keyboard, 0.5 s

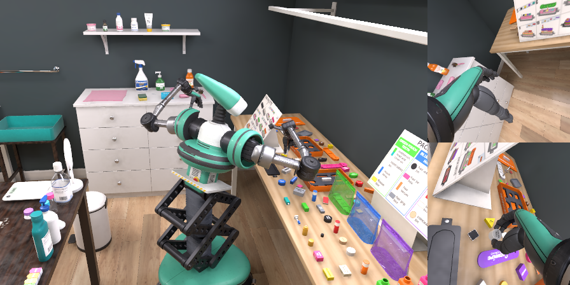R 451 875 1816, 0 100 -1, 39 1 92, 22, tips 15 29 124, 23 66 125, 6 65 125, -10 40 60, -21 40 54. L -108 746 2177, 1 100 0, -62 1 -78, 96, tips 15 12 123, 21 -106 124, 4 -106 125, -13 -107 122, -28 -104 102. Base. Camera 953, 1 42 91, 100 -2 0

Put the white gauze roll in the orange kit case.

R> d13 r95 w44 k1 e9 j1 x15 middle 0 1 1 ring 0 2 -3 little -1 2 -4
